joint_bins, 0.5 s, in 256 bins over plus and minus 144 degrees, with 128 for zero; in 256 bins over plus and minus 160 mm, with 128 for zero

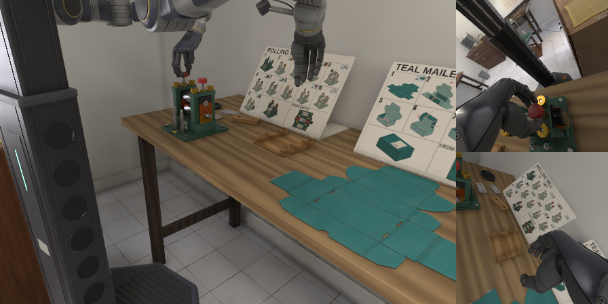R joints 107 101 -89 115 110 -51 -16, 375 -374 247, 0 0 -100, 94 35 0, 44, tips 15 17 124, 22 76 126, 4 76 126, -13 76 121, -27 78 109. L joints 19 86 -86 65 116 -113 -120, 439 97 202, 0 0 -100, 99 12 0, 27, tips 14 -25 124, 24 -68 126, 6 -67 126, -10 -43 56, -22 -42 51. Torso joints 581. Base. Camera -405 -717 411, 74 54 -41, 59 -81 0

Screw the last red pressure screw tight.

128 128 128 128 128 128 128 116 128 128 128 128 128 128 128 128 128 128 128 128 128 128 128 142 125 130 140 130 148 161 98 128 132 128 128 125 128 128 124 128 128 129 131 128 129 131 128 128 128 128
